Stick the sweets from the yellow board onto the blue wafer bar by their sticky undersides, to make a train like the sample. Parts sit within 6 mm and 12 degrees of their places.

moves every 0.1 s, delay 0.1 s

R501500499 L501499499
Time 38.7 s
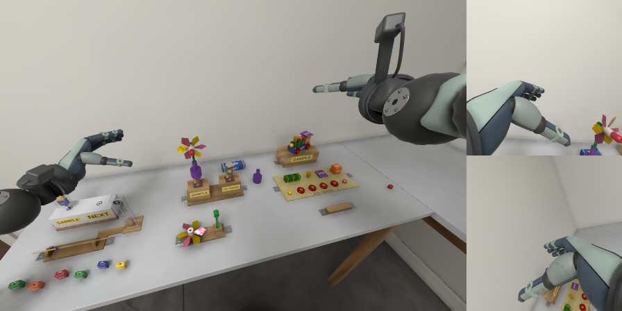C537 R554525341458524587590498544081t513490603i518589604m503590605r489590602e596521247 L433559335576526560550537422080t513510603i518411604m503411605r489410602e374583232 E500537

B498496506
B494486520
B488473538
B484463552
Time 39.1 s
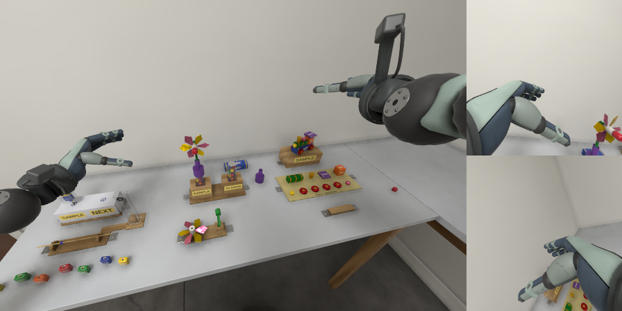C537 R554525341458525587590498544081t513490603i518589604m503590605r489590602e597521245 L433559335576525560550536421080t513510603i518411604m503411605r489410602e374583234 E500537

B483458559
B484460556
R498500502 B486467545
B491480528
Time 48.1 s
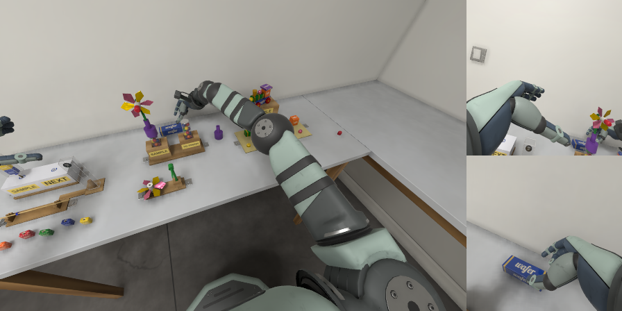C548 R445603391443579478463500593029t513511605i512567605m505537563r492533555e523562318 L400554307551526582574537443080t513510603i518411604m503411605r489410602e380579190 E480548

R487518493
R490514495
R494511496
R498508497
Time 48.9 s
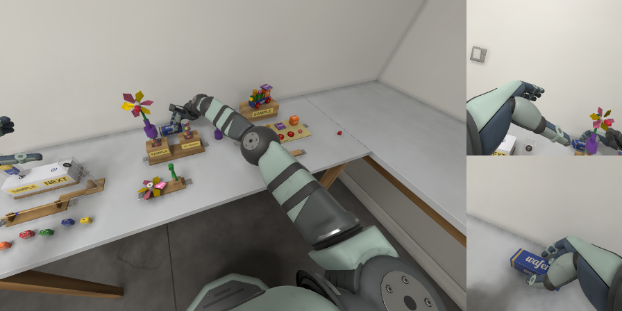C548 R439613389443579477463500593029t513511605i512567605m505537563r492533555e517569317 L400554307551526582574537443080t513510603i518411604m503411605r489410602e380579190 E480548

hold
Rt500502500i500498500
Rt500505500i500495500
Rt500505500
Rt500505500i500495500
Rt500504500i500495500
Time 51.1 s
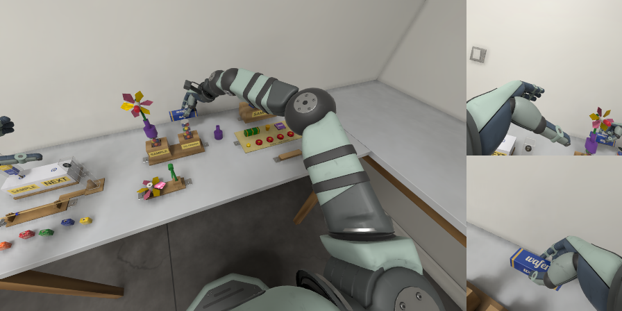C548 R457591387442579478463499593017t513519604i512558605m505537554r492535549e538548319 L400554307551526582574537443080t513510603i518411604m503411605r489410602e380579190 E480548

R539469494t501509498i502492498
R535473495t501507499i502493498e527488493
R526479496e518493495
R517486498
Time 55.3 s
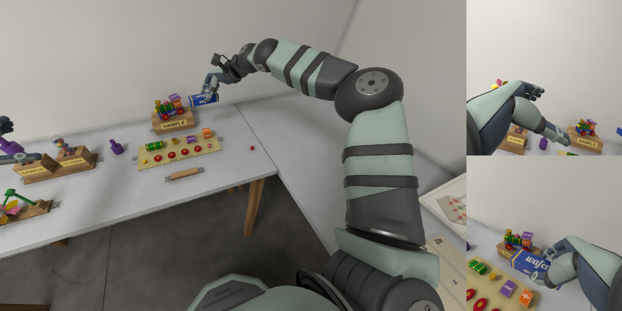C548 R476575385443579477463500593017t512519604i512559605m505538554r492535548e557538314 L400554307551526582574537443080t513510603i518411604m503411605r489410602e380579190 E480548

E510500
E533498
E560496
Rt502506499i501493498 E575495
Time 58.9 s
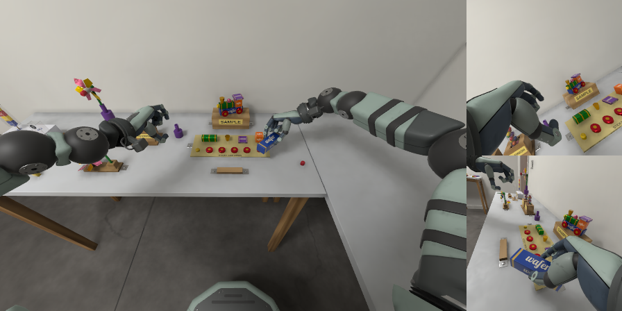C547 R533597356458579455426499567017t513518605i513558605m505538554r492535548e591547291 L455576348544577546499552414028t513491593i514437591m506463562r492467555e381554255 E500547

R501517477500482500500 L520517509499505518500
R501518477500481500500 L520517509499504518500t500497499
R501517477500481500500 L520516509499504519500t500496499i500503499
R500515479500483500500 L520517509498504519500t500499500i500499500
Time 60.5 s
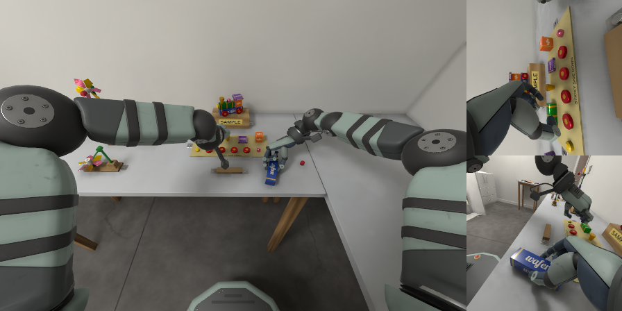C547 R534613339484579441403499525017t513518605i513558605m505538554r492535548e586552296 L486607364460584538440508421022t513485591i514436591m506463562r492467555e439534293 E500547

Rt500515496i502487496 L507507504500502507500
Rt500516496i502486496 L504504502500501504500
L503502500500501503500
L501501500
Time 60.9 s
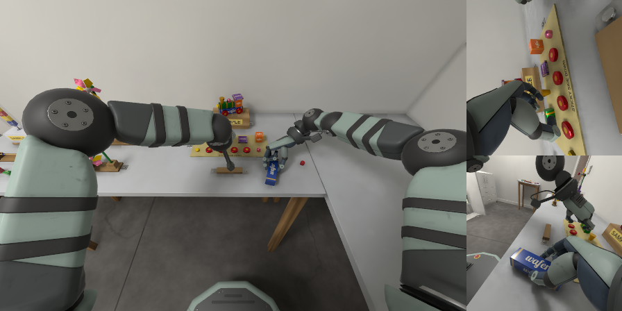C547 R534613339484580441403499525016t514519604i513557605m505538553r491536547e586552296 L489610366453580539438501422022t513485590i514436591m506463562r492467555e448535294 E500547

L501501500500500501500
L500501500500500501500
L500500500
hold
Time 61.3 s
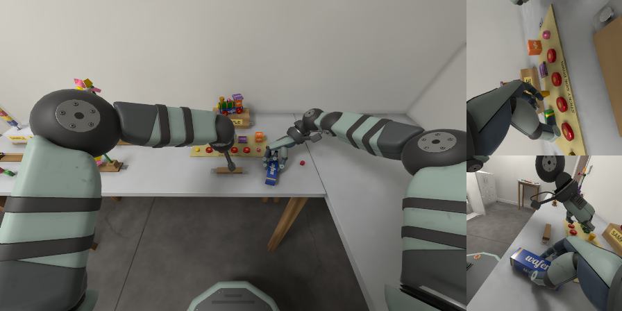C547 R534613339484580442403499525016t514519604i513557605m505538553r491536547e586552296 L490610366452579539437500422022t513485590i514436591m506463562r492467555e449536295 E500547

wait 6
L499499499
hold
hold
hold
L500507497
L500514496
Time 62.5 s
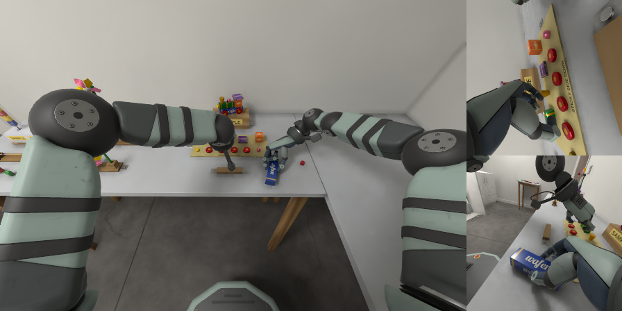C547 R534613339484580441403499525016t514519604i513557605m505538553r491536547e586552296 L490610366452579539437500422022t513485590i514436591m506463562r492467555e449536294 E500547

L500515496
L500510497
L500507498
L500506498
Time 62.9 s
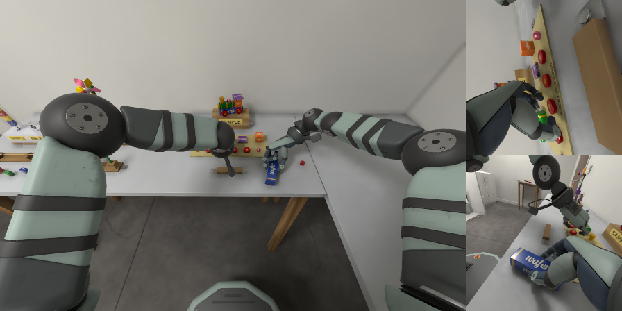C547 R534613339484580441403499525016t514519604i513557605m505538553r491536547e586552296 L490615365452579539437500422022t513485590i514436591m506463562r492467555e450538296 E500547

L500505499
L500504499
L500503500
hold
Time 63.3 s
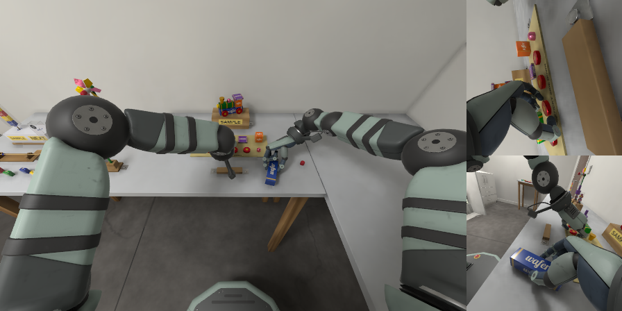C547 R534613339484580441403499525016t514519604i513557605m505538553r491536547e586552296 L490617365452579539437500422022t513485590i513436591m506463562r492467555e450539296 E500547

Lt501501500i500500501
hold
Ri501487497
Rt500512498i501493499 Li500499501
Rt499498501i500507502m500499502r500499501
Rt499483502i499521502m500500505r500500503
Rt500475500i500527500m500500505r500499503
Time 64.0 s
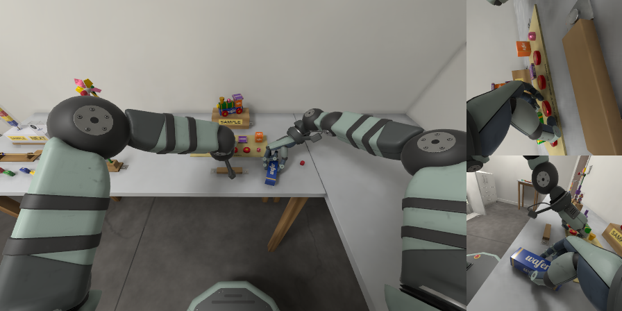C547 R534613339484580441403499525020t513517605i513561606m505537554r491536547e586552296 L490617365452579539437500422023t513486590i514437591m506463562r492467555e450539297 E500547

Rt500476497m500500505r500498506 Li500498501
Rt500485497i501512497m500500505r500499504
Rm500499504r500500503 Lt501500501
Rr500500503
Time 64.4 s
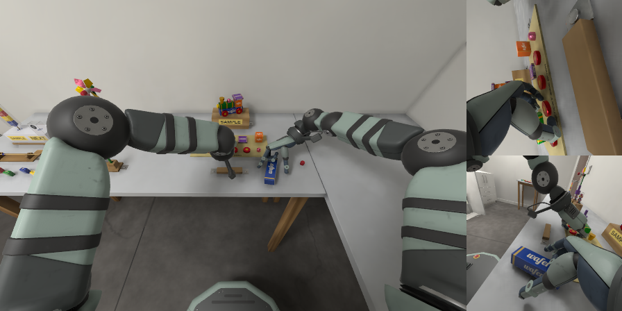C547 R534613339484580442403499525058t513491604i513586605m505537561r491534552e586552296 L490617365452579539437500422023t513486590i513437591m506463562r492467555e450539297 E500547

Rr501500504
Rt500504501i500499500r501500504 Lt501500500i500499501
Rt500508501i500496501r500500502 Lt501496500i500504501
Rt500510497i500493500 Lt501495500i501505500
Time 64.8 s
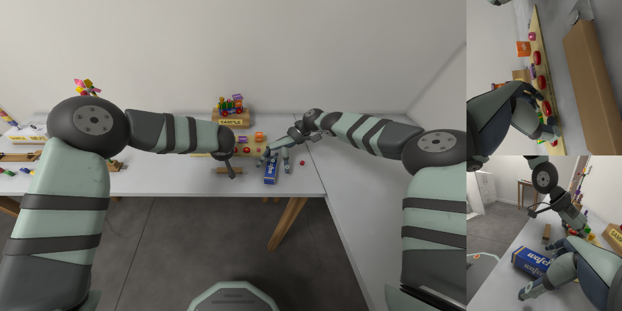C547 R534613339484580442403499525058t513492604i513587604m505536562r492534555e586552296 L490617365452579539437500422023t513485591i513436591m506463562r492467555e450539297 E500547

Rt500511492i500491496 L499502499
Rt500511488i500490492 Li501505500
Rt500510489i500490488 Lt501498500i501505500
Rt500509493i500491490 Lt501498500
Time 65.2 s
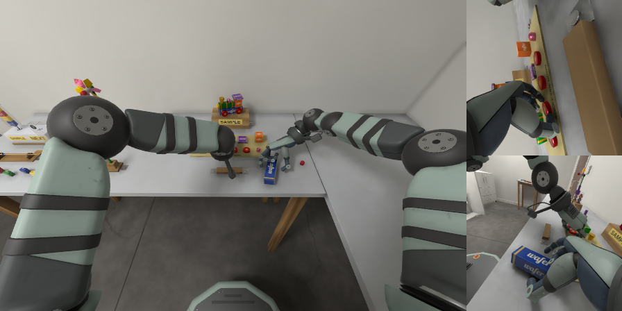C547 R534613339484580442403499525036t513507595i513574599m505536562r491533555e586552296 L490617365452579539437500422016t514481591i514441591m506463562r492467555e450539296 E500547

Rt500504497i500492495 Lt501497500i501505500
Rt500503499i500497498 Li500501500
Rt500501500 Lt500501500
R499503498t500504499i500497499m500500499r500501500 Lt500498499i500504499m500500499
Rt501507499i501494499m500500497r500501498 Lt500494498i501507497m500500497r500500498
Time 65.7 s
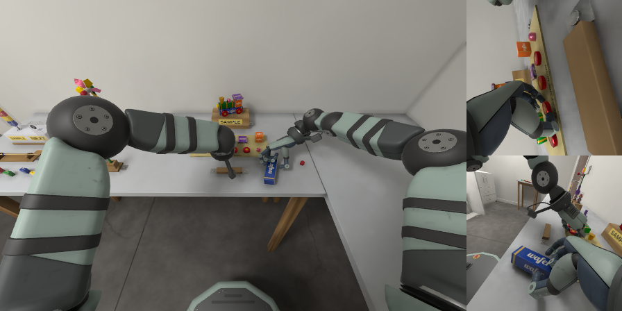C547 R534613339484580442403499525026t513513591i513566591m505536562r491533555e586552296 L490617365452579539437500422013t514479590i514443591m506463562r492467555e450539296 E500547

Rt501509498i501491498r500500498 Lt501492498i502509497
Rt500498501i500501501m500500499r501500500 Lm500500497r500500497
Rm500500502r500500502 Lt501492498i501509497m500500497
Lt501492497r500500498
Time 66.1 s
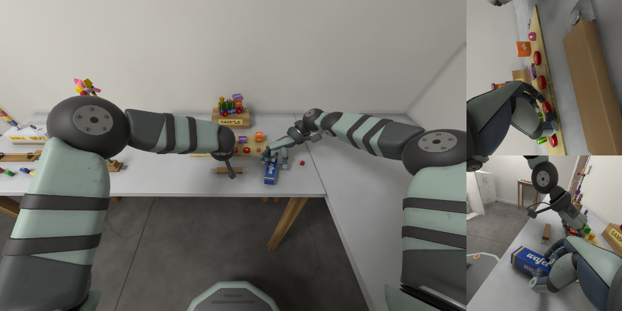C547 R534613339484580442403499525016t514520589i514559590m505536560r491534553e586552296 L490617365452579539437500422012t514478590i515443591m506463559r492467553e450539296 E500547

Rr500500503 L498501499i501510497m500500497r500500498
R500498498t500499500 L498498499
R499491498 L498495499m500500498r500500498
R498483499500501499500 L498488499i502509496m500500498r500500498
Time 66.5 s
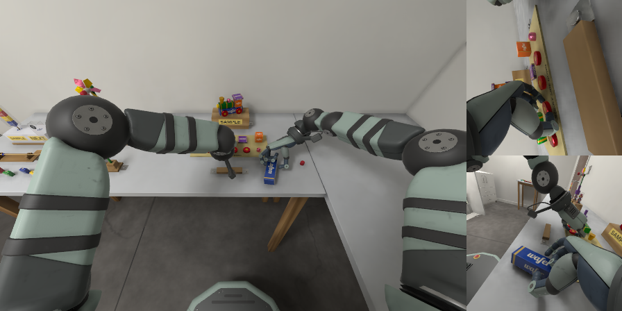C547 R534613339484579441403499525023t513515591i514564592m505536562r491534556e586552295 L490617365452579539437500422012t514478590i514444592m506463555r492467551e450538296 E500547

R496476501502501498500 L498481497t500495498i501506497r500499498e495494497
R492478503506503496500r500500499 L497481495498499495500t500497499i501504498m500499499
R488486506510505493500 L494485495496498489500
R485493509513506491500 L492490494494497485500r500499499
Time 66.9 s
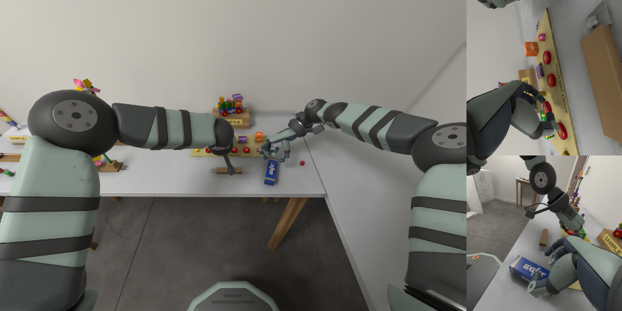C547 R532605340485582445404501528023t513515591i514564592m505536562r492534557e585546293 L489611364454580538438501422012t514479591i514444592m506463554r492466548e447536294 E500547

R484496511515507490500 L490492492493497484500
R485498510515507491500 L490494492492497483500
R486499509515507491500 L491495492492497482500
R486500508515507490500 L491496493492497482500
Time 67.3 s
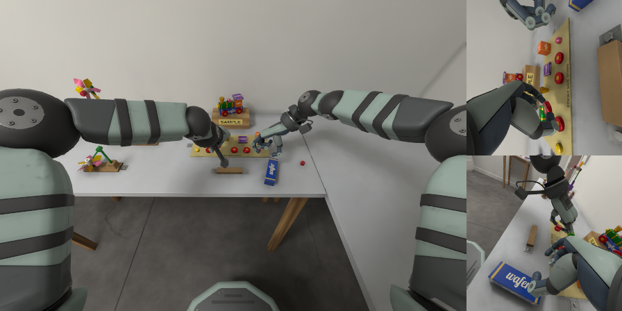C547 R527604345492593463408507537023t513515591i514564592m505536562r492534556e580536290 L486608361472592527442507419013t514479591i515444592m506462553r492465547e434535292 E500547

R485500509515507490500e483485494 L491497493492497483500
R485500509515507491500e482488496 L491498492493497483500
R485501510514507491500 L492498492493497483500
R485501510515507491500 L491497492492497483500
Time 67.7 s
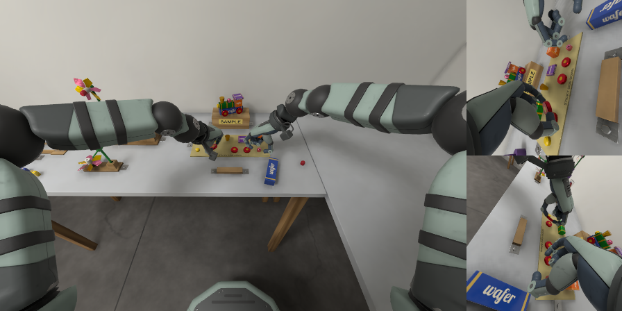C547 R521604350503599484413510549023t513515591i514564592m505536562r492534556e573528286 L484607358496599516448512416013t514479591i515444592m506462553r492465547e420539289 E500547

R486502509515507491500 L490498492492497483500
R486502509515507490500 L491499492492497482500
R485502510515507490500 L491499492493497483500
R485503510515506491500 L491499492493497483500
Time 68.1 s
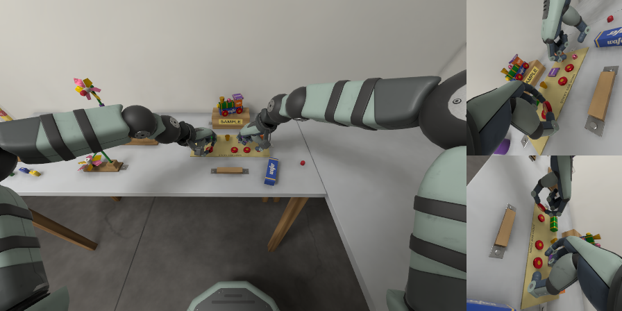C547 R515605355517598505421510560023t513515591i514564592m505536562r492534556e562523284 L480606354521598505455514412013t514479591i515444592m506462553r492465547e407545286 E500547

R486503509515506491500 L492500492492497483500
R487504509514507491500 L492500493492497483500
R486505510514507491500 L492501493493497483500
R486506510514507491500 L493501492493497483500
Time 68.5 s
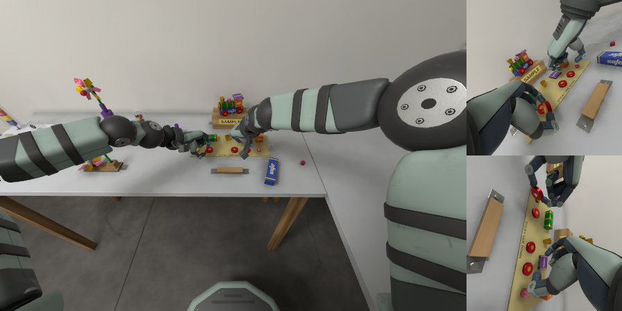C547 R510606361531592523428507569023t513515591i514564592m505536562r492534556e548522283 L477606351545589496463514408013t514479591i515444592m506462553r492465547e398552281 E500547

R486507509513506492500e467514505 L493502491492497483500
R489507507511504494500e477515507 L493503492493497484500
R494505505508503495500e484513507 L493504492493497485500
R497503503505502497500e491510506 L495504493495498488500
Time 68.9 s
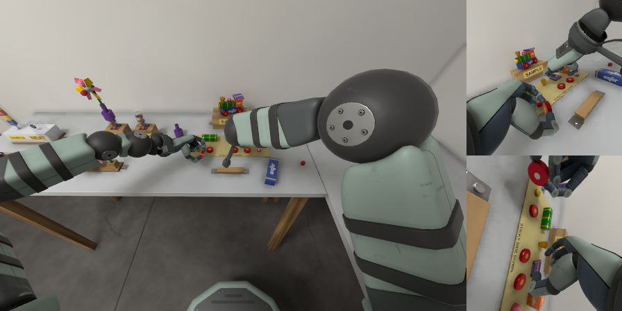C547 R505609365544582536435502576023t513515591i514564592m505536562r492534556e535526284 L475606348566575490471513405013t514479591i515444592m506462553r492465547e391560276 E500547

R498501501503502498500 L496503495496498491500
Re499505504 L498501497498499494500
L500500498499500497500
L501500498499500499500
